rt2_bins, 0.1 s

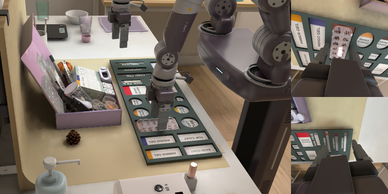R 422 -260 128, -1 0 -100, 16 -99 0, 78. L 371 146 35, -1 1 -100, -1 -100 -1, 68. Base. Camera 694 1006 674, -26 -81 -52, -96 25 9

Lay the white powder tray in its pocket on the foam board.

0 132 134 128 128 128 103 68 132 136 138 128 128 121 71 128 128 128
